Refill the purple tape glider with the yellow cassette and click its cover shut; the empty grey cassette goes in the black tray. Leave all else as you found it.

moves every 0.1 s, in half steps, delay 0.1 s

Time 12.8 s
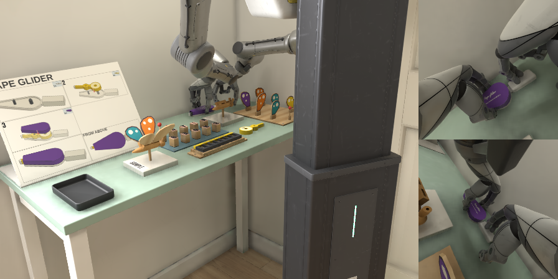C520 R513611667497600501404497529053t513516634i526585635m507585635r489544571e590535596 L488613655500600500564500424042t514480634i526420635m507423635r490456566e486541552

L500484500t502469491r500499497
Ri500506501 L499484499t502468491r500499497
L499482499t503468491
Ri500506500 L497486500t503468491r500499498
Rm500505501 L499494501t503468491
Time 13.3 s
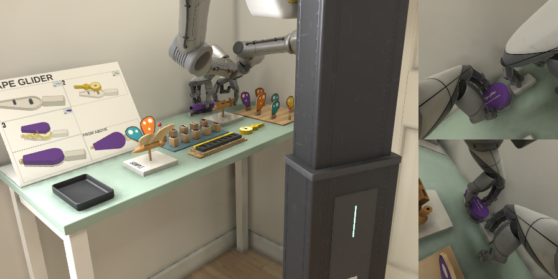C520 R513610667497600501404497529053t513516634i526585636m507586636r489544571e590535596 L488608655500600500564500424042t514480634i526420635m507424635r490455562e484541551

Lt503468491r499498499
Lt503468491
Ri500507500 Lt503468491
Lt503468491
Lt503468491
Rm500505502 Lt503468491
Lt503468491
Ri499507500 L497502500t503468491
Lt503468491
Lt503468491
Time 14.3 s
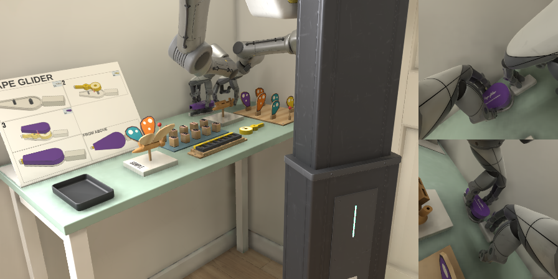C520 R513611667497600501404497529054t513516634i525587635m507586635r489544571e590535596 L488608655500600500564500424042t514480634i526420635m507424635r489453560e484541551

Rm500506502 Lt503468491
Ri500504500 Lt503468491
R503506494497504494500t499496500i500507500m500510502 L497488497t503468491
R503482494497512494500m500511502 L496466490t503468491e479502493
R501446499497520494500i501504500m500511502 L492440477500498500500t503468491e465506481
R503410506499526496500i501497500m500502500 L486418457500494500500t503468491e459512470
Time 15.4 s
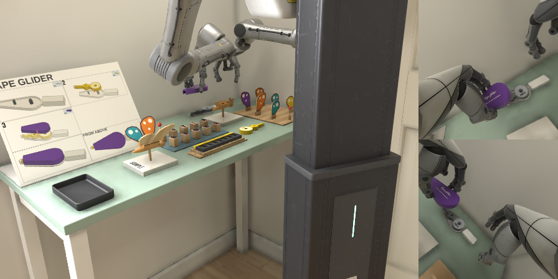C520 R516584671499600500417499555062t512512634i525590635m507590635r489544571e599537595 L482588639500600502573501431042t514480634i526420635m507424635r489453560e470547537

R510430519499520499500 L439546420497466500500t503468491e494526442
R507454510501514499500 L442566431499466501500t503468491e501520452
L444582443499466501500t503468491e505518462
R501494499 L451580455499470501500t503468492m499516495e507512473
L459570464499476501500t503468492
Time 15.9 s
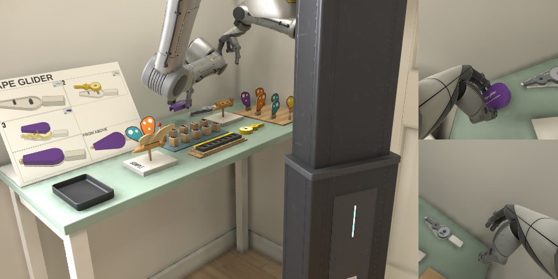C520 R518568675500600500427500568062t512512634i525590635m507590635r489544571e598535598 L467601619500600501590500456042t514480634i526420635m507424635r489453560e468554521

L473554476500484500500t503468491
L489540486501492501500t503468491
L497522494t503468491
Lt503468491
L501502499500500500500t503468491
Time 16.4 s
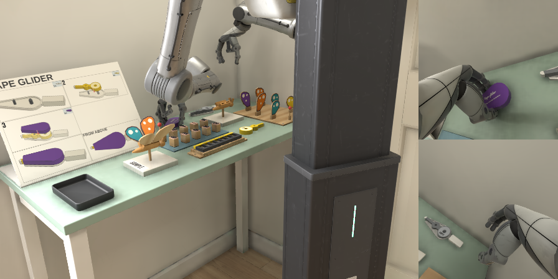C520 R518568675500600500427500568062t512512634i525590635m507590635r489544571e598535598 L460615614500600501595501467042t514480634i526420635m507424636r489453560e470556518

Lt503468491
Lt503468491
Lt503468491
Lt503468491
R501500499 Lt503468491
Lt503468491
Lt503468491
Lt503468491
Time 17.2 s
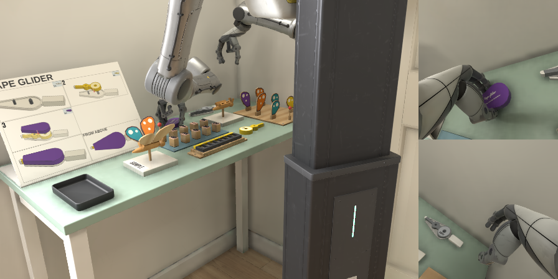C520 R518568676500600500427500568062t512512634i525590635m507590635r489544571e598535598 L460615614499600501595501467042t514480634i526420635m507424635r489453560e470556518

Lt503468491
Lt502475494i498513497m499512496
Lt501492499i499504499m500504499
Lt500501500i500499500m500499500
hold
Lm500499500
Lt500500499i500499500m500499500
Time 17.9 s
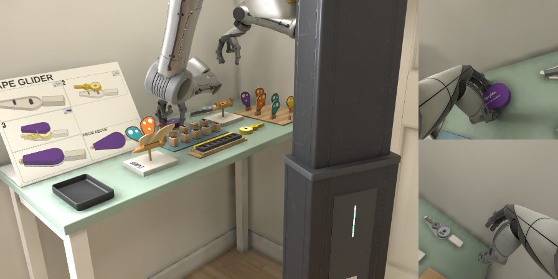C520 R518569676500600500427500568062t512512634i525590635m507590635r489544571e598535598 L460615614499600501595501467046t513483634i526418635m507423635r489453560e470556518

Lt500502500i500497500m500497500
Lt499505500i500493500m500490500r500501503
Li500492500m500488500r500501506
L500500497i500495500m500490500
L500496497i500499500m500493500r500501506
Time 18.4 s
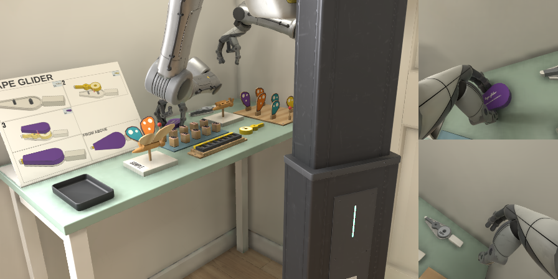C520 R518569676500600500427500568062t512512634i525590635m507590635r489544571e598535598 L460615614500600501595501467058t513486634i526411635m507413635r489454565e470556518

L501474499t499504500i500499500m500493500r501502505
L506450503500502500500t500502500i499500500m500498500
L522426517500508500500t500500501m500502500r500501502
L541416533500514500500t500498500i500501500m500504500e497486540
R501498499 L556416549500522500500r500500501e499480554
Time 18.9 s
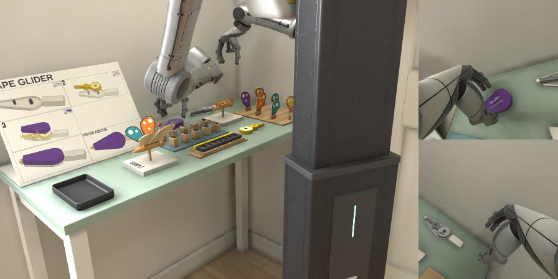C520 R518568675500600500427500568062t512512634i525590635m507590635r489544571e598535598 L463604617500600501593500464063t512489634i525410635m507409635r489456571e470556519

L560426556497528500500e503476558
L563438562499534499500e505474559
L559452563500538500500e501474555
L550468563500538500500e499474551
L543482561501538499500e498474547
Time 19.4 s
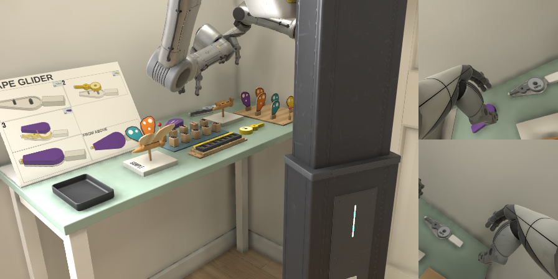C520 R518569676500600500427500568062t512512634i525590635m507590635r489544571e598534598 L479588632499600500579500439060t512487634i526411635m507410635r489456571e470550532

L539494560501538499500e497474542
L535504558501540499500
L532518558501540499500
L527530557501538499500
L528548554501538499500
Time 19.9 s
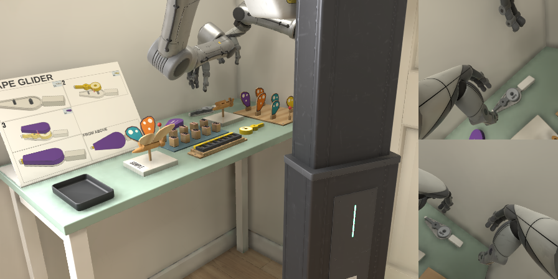C520 R518568676500600500427500568062t512512634i525590635m507590635r489544571e598535598 L488589649499600499553499415060t512487634i526411635m507410635r489456571e470543543

L525560548504536499500
L518556538504528499500
L511544526503520497500
L505524511
L501512501501504499500
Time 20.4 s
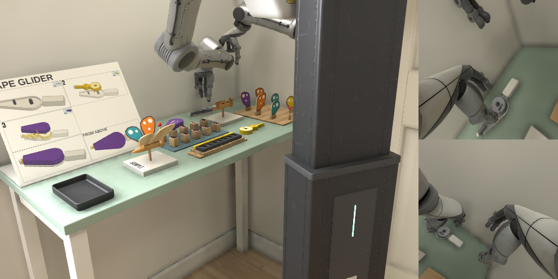C520 R518569676500600500427500568062t512512634i525590635m507590635r489544571e598535598 L493602660500600499530499405060t512487634i526411635m507410635r489456571e474539551

hold
hold
hold
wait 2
L500496494
hold
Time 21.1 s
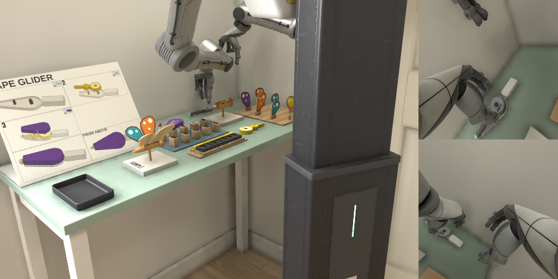C520 R518569676500600500427500568062t512512634i525590635m507590635r489544571e598535598 L493603660500600500529500404060t512487634i526411635m507410635r489456571e474539551

hold
hold
L500514497501498501500
L499530496501496501500
L500534494500496500500
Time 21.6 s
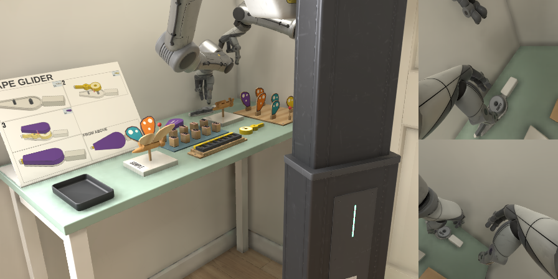C520 R518569676500600500427500568062t512512634i525590635m507590635r489544571e598535598 L493605659500600500530500405060t512487634i526411635m507410635r489456571e475539551

L501528496t500499500i500502500m500502500
L500524497t501495500i500505500m500505500
L500520497i500505500
L500512497t501496500i500505500m500505500
Lt501496500i500505500m500505500
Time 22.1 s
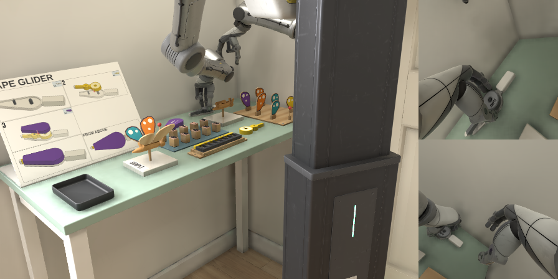C520 R518569676500600500427500568062t512512634i525590635m507590635r489544571e598535598 L493613659500600500531500405052t513483634i526416635m507415635r489456571e479540551

Li500505500m500505500
Lt501496500i500505500m500505500
Lt501497500i500505500m500505500
Lt500501500i500505500m500505500
Lt500498500i500501500m500501500
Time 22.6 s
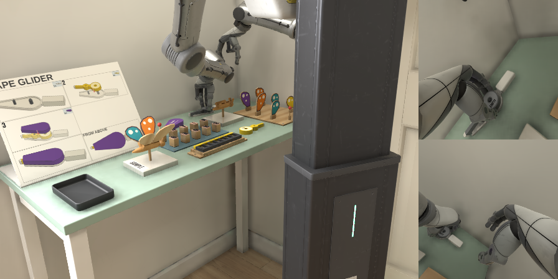C520 R518569676500600500427500568062t512512634i525590635m507590635r489544571e598535598 L493613659500600500531500405042t514480634i526422636m507422635r489456571e479540551

Lt501490499i499503499m500502499r500500498
Lt501483497i499505498m500504498r500500497
L500496497t501483497i499507498m500506498r500500497
L500488497t501484497i499509499m500508498r500500497
L500478497t501485497i499509499r500500497e489492505
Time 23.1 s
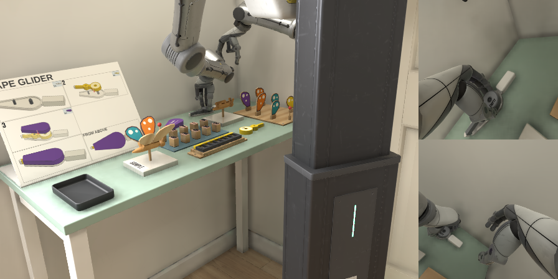C520 R518569676500600500427500568062t512512634i525590635m507590635r489544571e598535598 L493613659500600500531500405039t514478634i526422635m507422635r489456568e479540551

L500470497t501485497r500500497
L500468497t501484497r500500497
L500466497t501484497r500499497
L501466499t501484497r500499497
L501474499t501484497r500499497
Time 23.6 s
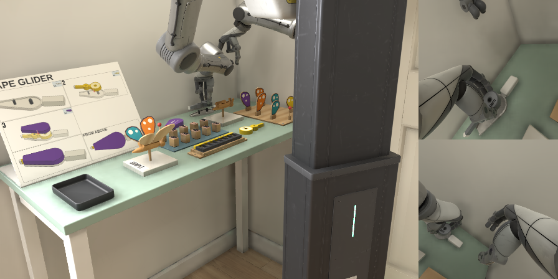C520 R518569676500600500427500568062t512512634i525590635m507590635r489544571e598535598 L493605659500600500531500405039t514478634i526423636m507422635r489456563e475540551

Lt501484497r500499498
L500496497t501484497
Lt501484497r500498499
L500496497t501484497
Lt501484497
L500494497t501484497
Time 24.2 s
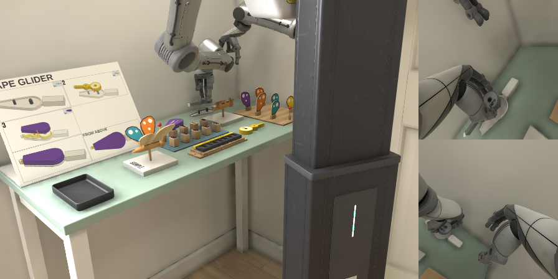C520 R518569676500600500427500568062t512512634i525590635m507590635r489544571e598535598 L493603659500600500531500405039t514478634i526423636m507422635r489453560e474539551

L500474497500506500500t501484497
L500448497500516500500t501484497
L500420497500526500500t501484497
L499404496500532500500t501484497e439464509
L496402484500536500500t501484497
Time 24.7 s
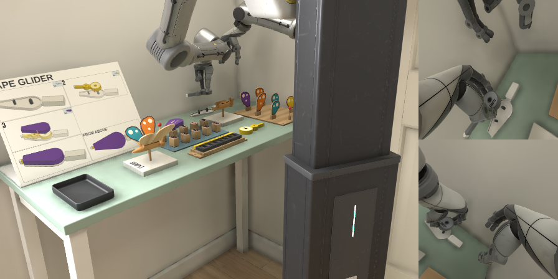C520 R518569676500600500427500568062t512512634i525590635m507590635r489544571e598535598 L493591659500600500519500402039t514478634i526423636m507423635r489453560e468538550

L493410470499538499500t501484497
L488430450499538499500t501484497
L483446433499538499500t501484497
L477466416499538499500t501484497
L474478405499538499500t501484497
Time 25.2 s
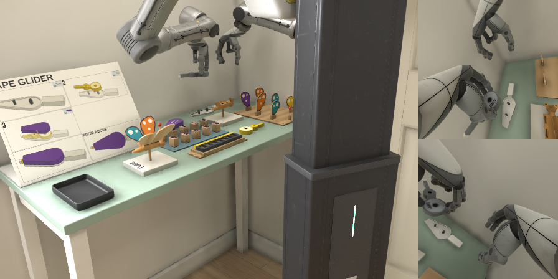C520 R518569676500600500427500568062t512512634i525590635m507590635r489544571e598535598 L490572648499600501485501401039t514478634i526423636m507423635r489453560e449531545

L475488396497538500500t501484497
L473494392497538500500t501484497e420468427
L472498391497538497500t500484497
L472500391497536497500t500484497
L472500391497536500500t500484497
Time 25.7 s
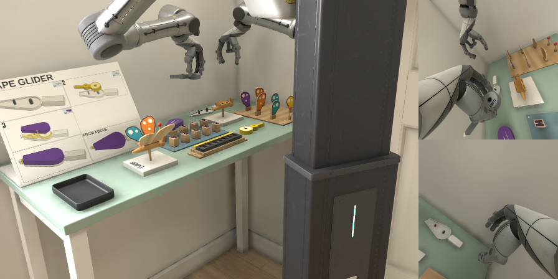C520 R518569676500600500427500568062t512512634i525590635m507590635r489544571e598535598 L483570621500600502453501412039t514478634i526423636m507423635r489453560e428525524

L472500391497538500500t500484497
L473500389496538499500t500484497
L475500391497536497500t500484497
L473500392499536499500t500484497
L473500392497536500500t500484497
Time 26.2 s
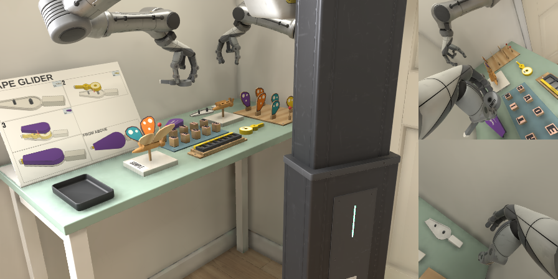C520 R518569676500600500427500568062t512512634i525590635m507590635r489544571e598535598 L475570593500600502427501432039t514478634i526423636m507423635r489453560e413511503

L470498392497534500500t500484497
L470500392497532500500t500484497
L468500392499528499500t500484497
L465500392497526497500t500484497
L460498396497522500500t500484497
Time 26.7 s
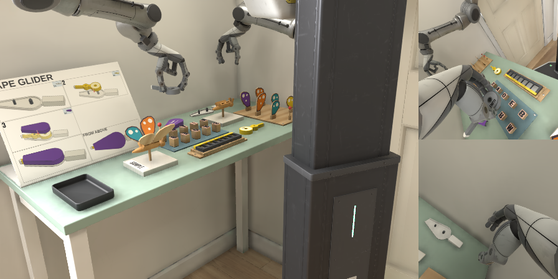C520 R518569676500600500427500568062t512512634i525590635m507590635r489544571e598535598 L467570565500600502411501455039t514478634i526423636m507423635r489453560e405491485

L458498399497518500500t500484497
L456500398497512500500t500484497
L452500399497510500500t500484497
L449498399497508500500t500484497
L448498400497506500500t500484497
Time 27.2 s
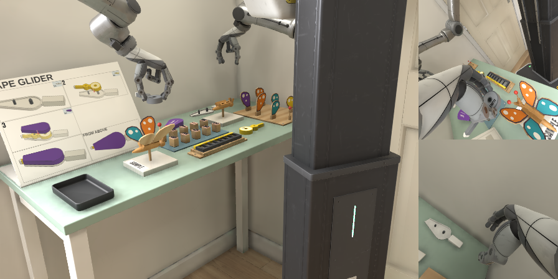C520 R518568676500600500427500568062t512512634i525590635m507590635r489544571e598534598 L455570539500600501405501468039t514478634i526423636m507423635r489453560e404469470

L448500400497504500500t500484497
L449500402499504501500t500484497
L448498403499504501500t500484497
L448498400497504500500t500484497
L446498402497504500500t500484497
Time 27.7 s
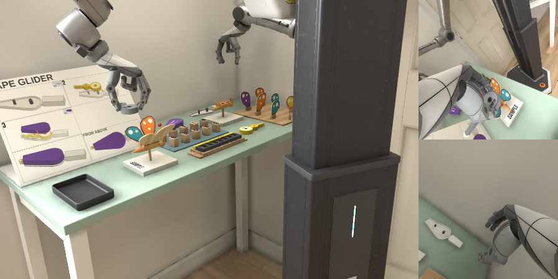C520 R518568676500600500427500568062t512512634i525590635m507590635r489544571e598534598 L441570513500600501404500471039t514478634i526423636m507423635r489453560e408448462

L445500400497504500500t500484497
L446502402500506500500t500484497
L448506400500506500500t500484497
L450518403497504500500t500484497
L455536410497504500500t500484497
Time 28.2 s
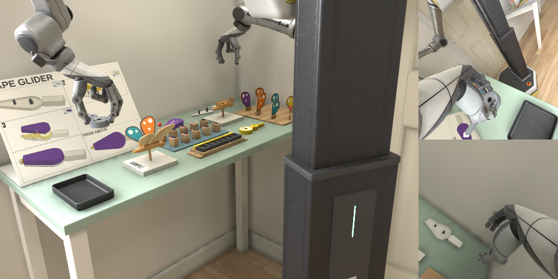C520 R518568676500600500427500568062t512512634i525590635m507590635r489544571e598534598 L427572488500600501403501475039t514478634i526423636m507423635r489453560e412439461

L464562429499506501500t500484497
L474584450t500484497
L488596473499504501500t500484497
L499596490t500484497
L504578499499502501500t500484497
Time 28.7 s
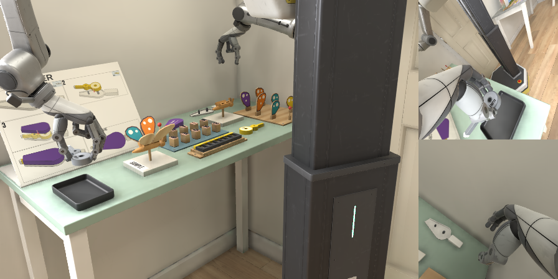C520 R517568675500600500427500568062t512512634i525590635m507590635r489544571e598534598 L419591474501600501402501479039t514478634i526423636m507423635r489453560e409455458

L504554501t500484497
L503526500t500484497
L503510500t500484497
Lt500484497
Lt500484497
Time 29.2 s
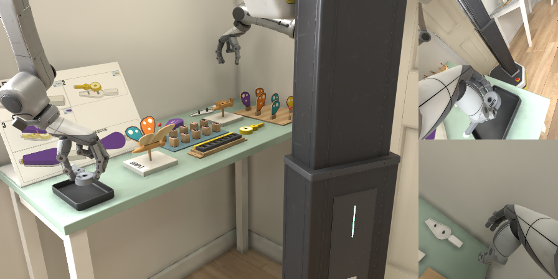C520 R518568676500600500427500568062t512512634i525590635m507590635r489544571e598534598 L419602474501600500402501480039t514478634i526423636m507423635r489453560e408468457

Lt500484497
Lt500484497
Lt500484497
Lt500484497
L504498499t500484497
L506498500t500484497
Lt500484497
Lt500484497
Lt500484497
Lt500484497
L501506496t500484497
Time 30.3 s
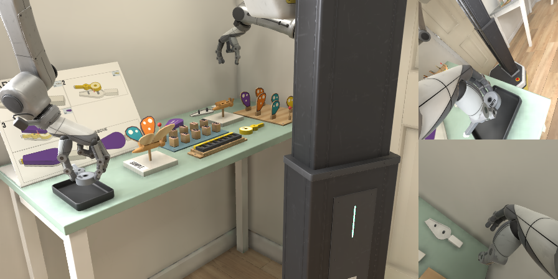C520 R518568676500600500427500568062t512512634i525590635m507590635r489544571e598534598 L420602474500600500402501479039t514478634i526423636m507423635r489453560e408468457

L502522487t500484497
L502532484499500501500t500484497e498534507
L503536489t500484497e500536503
L501534496t500484497e504538493
L504532496t500484497e507536487
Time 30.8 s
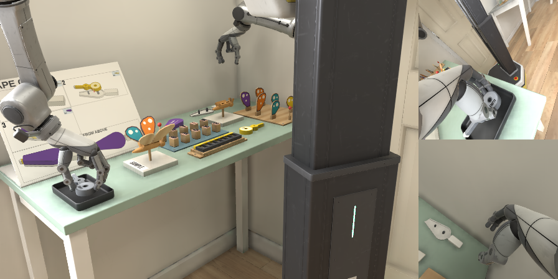C520 R518569675500600500427500568062t512512634i525590635m507590635r489544571e598534598 L420609472500600500402500479039t514478634i526423636m507423635r489453560e408473457

L501518499t500492499i500504499m500504499e504522496
L504510499t500501500i500501500m500501500
Li500499500m500499500
hold
Lt500500499i500499500m500499500
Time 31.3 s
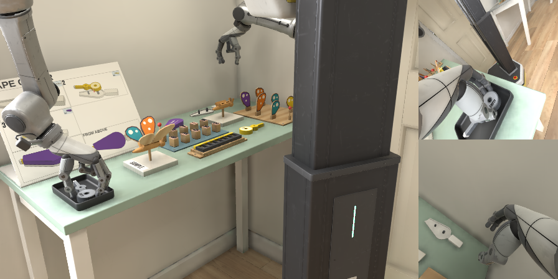C520 R518569676500600500427500568062t512512634i525590635m507590635r489544571e598534598 L420613472500600500402500479042t513480634i526422636m507422635r489453560e409479456

Lt500501500i500498500m500498500
Lt499504500i500494500m500494500
Lt499505500i500493500m500494500r500502505
Lt500503500i500495500
Lt500500501r500501506
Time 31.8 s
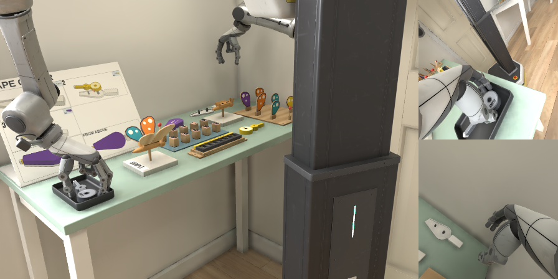C520 R518568676500600500427500568062t512512634i525590635m507590635r489544571e598534598 L420613472500600500402500479053t513484634i526415636m507416635r489454563e409479456

Lt500499500r500501506
Lt500499500r500501505
Lr500501504
Lr500501502
hold
L501486499t500503500i500497500m500497500
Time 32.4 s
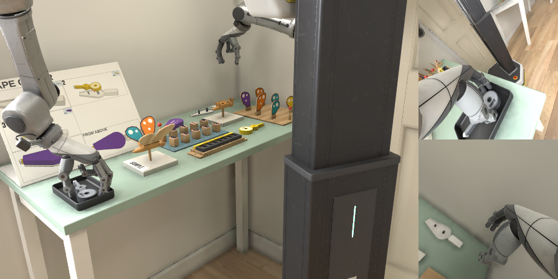C520 R518568676500600500427500568062t512512634i525590635m507590635r489544571e598534598 L420613472500600500402500480053t513484634i526414636m507415635r489456571e409479456

L504462499
L524450507500504500500
L559454521500512500500
L589470531500518500500
L604484535500522500500
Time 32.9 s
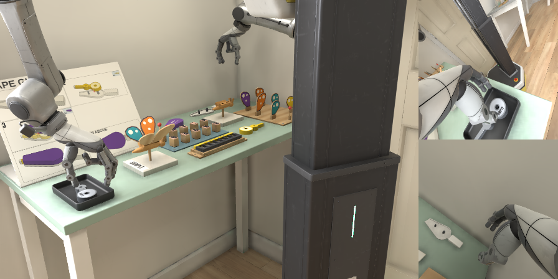C520 R518568675500600500427500568062t512512634i525590635m507590635r489544571e598534598 L425605474500600500401500483058t513486634i526412636m507412635r489457571e408470456

L607490538501522499500
L607488541501522499500
L605486543501522499500
L607484544500524500500
L605484545501524501500
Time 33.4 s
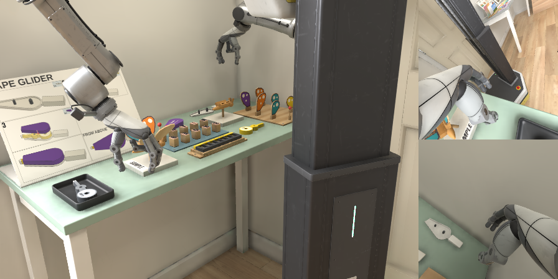C520 R518568676500600500427500568062t512512634i525590635m507590635r489544571e598534598 L452602485500600499400501503058t513486634i526412636m507412635r489457571e407472460

L604484550503524500500e501562518
L601488555501524499500
L595490561500526500500
L592492566500526500500
L590494569500526500500
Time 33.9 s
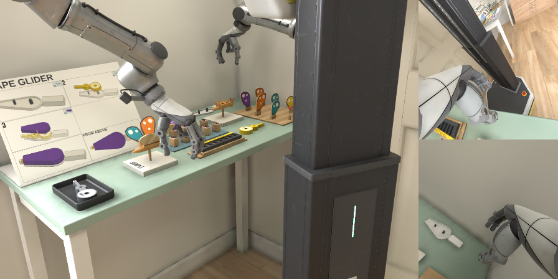C520 R518568676500600500427500568062t512512634i525590635m507590635r489544571e598534598 L478598498500600499404500526058t513486634i526412636m507412635r489457571e408489465

L585496576503528500500
L579498582501528499500
L574502587500526500500
L568504590500526500500
L561504594500528500500
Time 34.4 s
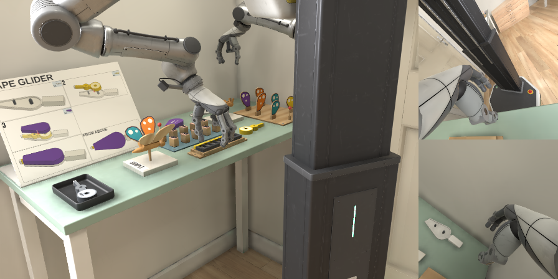C520 R518568676500600500427500568062t512512634i525590635m507590635r489544571e598534598 L499598519500600500413500549058t513486634i526412636m507412635r489457571e414515488

L555506597500528500500
L552506600500526500500
L548508601500526500500
L544508602500526500500
L541508605501526501500
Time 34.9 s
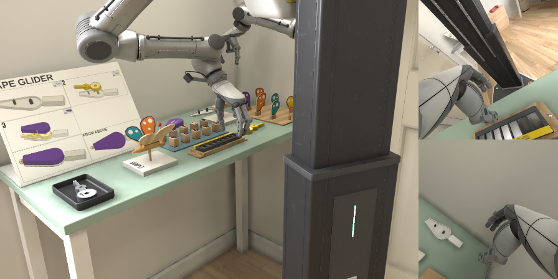C520 R518569676500600500427500568062t512512634i525590635m507590635r489544571e598534598 L513600545500600499428501569058t513486634i526412636m507412635r489457571e427526521

L537506607501524501500
L534506607500524500500
L532506605500526500500
L530506602503526500500
L527504588503520500500
